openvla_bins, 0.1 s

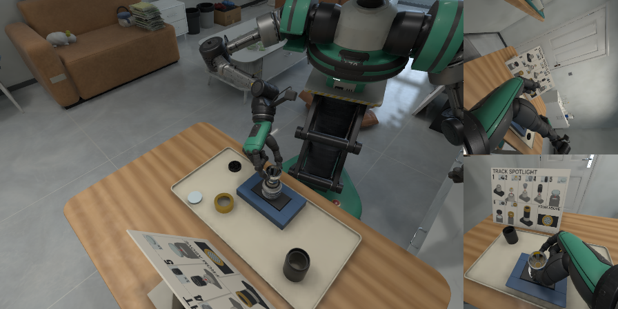R 111 45 695, 44 86 26, -72 51 -46, 25, tips 15 19 125, 15 73 125, 6 45 63, -10 43 56, -22 42 51. L 434 -24 469, -94 -33 13, 35 -86 38, 96, tips 15 12 123, 21 -106 124, 4 -106 125, -13 -107 122, -28 -104 102. Base. Camera 667, -3 -70 -71

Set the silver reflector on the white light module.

128 128 128 128 128 128 26 128 128 128 128 128 128 128 128 128 128 128 128 128 128 128 128 128 128 128 128 128 255 128 128 128 128 128 128 128 128 128 128 128 128 128 128 128 128 128 128
